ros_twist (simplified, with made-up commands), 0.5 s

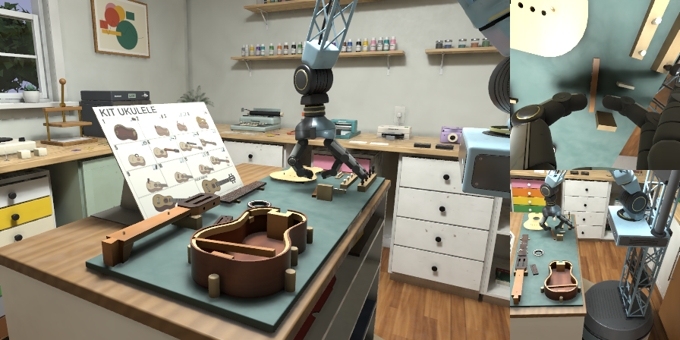R 511 -69 60, -9 -2 -100, -97 -22 9, 22, tips 0 -24 158, 30 124 158, 0 22 160, -30 125 157. Base. Camera 197 908 307, 46 -86 -22, -88 -47 1

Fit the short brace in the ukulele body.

twist: {linear: {x: 0.000, y: -0.002, z: -0.041}, angular: {x: 0.00, y: 0.00, z: -0.04}}
gripper: {position: 0.022}
thumb: {thumb_x: 0.000, thumb_y: 0.000, thumb_z: 0.000}
index: {index_x: 0.000, index_y: 0.000, index_z: 0.000}
middle: {middle_x: 0.000, middle_y: 0.000, middle_z: 0.000}
ring: {ring_x: 0.000, ring_y: 0.000, ring_z: 0.000}
cmd_vel: {linear: {x: 0.000, y: 0.000}, angular: {z: 0.000}}
